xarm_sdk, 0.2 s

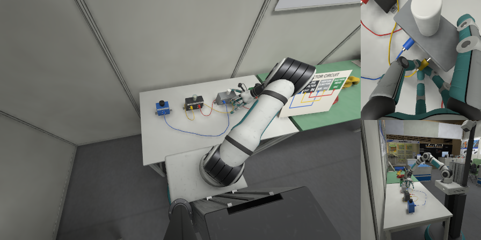R 496 -349 48, 25 51 -82, -11 -83 -55, 9, tips 0 -13 146, 101 -36 137, 7 10 145, -7 10 145, -89 -29 145. Base. Camera 6 170 776, 50 -11 -86, -21 -98 0
arm.set_servo_cartesian([496.3, -348.6, 47.8, -146.3, -8.8, -13.5])
arm.set_gripper_position(48)
arm.move_thumb(0.0, -13.1, 145.6)
arm.move_index(101.3, -35.8, 137.0)
arm.move_middle(6.8, 10.1, 145.1)
arm.move_ring(-7.1, 9.6, 144.6)
arm.move_little(-89.4, -29.1, 145.2)
base.move(0.0, 0.0, 0.0)

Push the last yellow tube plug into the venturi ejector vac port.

arm.set_servo_cartesian([501.3, -347.4, 47.2, -146.8, -6.8, -13.4])
arm.set_gripper_position(77)
arm.move_thumb(1.0, 16.0, 122.6)
arm.move_index(95.5, -31.5, 141.1)
arm.move_middle(-8.1, -12.9, 124.7)
arm.move_ring(6.0, -13.0, 125.4)
arm.move_little(-89.3, -29.1, 145.3)
base.move(0.1, -0.1, 0.0)
